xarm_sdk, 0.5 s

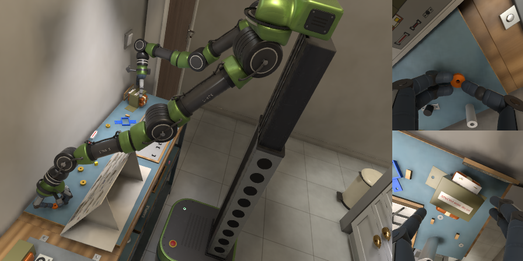R 604 -279 124, 0 0 -100, 44 -90 0, 110, tips 0 -64 146, 12 63 147, -12 63 147. L 614 501 25, -2 -2 -100, 65 76 -3, 11, tips 0 14 128, 12 -15 131, -12 -13 130. Base. Camera 135 1051 1021, 6 -78 -62, -95 -23 21
right.set_servo_cartesian([603.9, -279.2, 123.9, 180.0, -0.1, 26.1])
right.set_gripper_position(740)
right.move_thumb(0.0, -64.1, 145.8)
right.move_index(11.5, 62.8, 146.7)
right.move_middle(-11.5, 62.8, 146.5)
left.set_servo_cartesian([614.1, 500.8, 24.7, -178.2, 0.0, 139.7])
left.set_gripper_position(77)
left.move_thumb(0.0, 14.2, 127.9)
left.move_index(11.5, -15.3, 130.9)
left.move_middle(-11.5, -13.5, 130.2)
base.move(0.0, 0.0, 0.0)

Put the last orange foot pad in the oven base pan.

right.set_servo_cartesian([603.9, -278.9, 124.1, 180.0, -0.1, 26.1])
right.move_thumb(0.0, -64.0, 145.9)
right.move_index(11.5, 62.7, 146.6)
right.move_middle(-11.5, 63.5, 146.4)
left.set_servo_cartesian([613.1, 499.6, 53.5, -178.1, 0.0, 139.7])
left.set_gripper_position(0)
left.move_thumb(0.0, 13.0, 127.9)
left.move_index(11.5, -11.7, 129.2)
left.move_middle(-11.5, -12.1, 128.9)
base.move(-0.1, 0.2, 0.0)
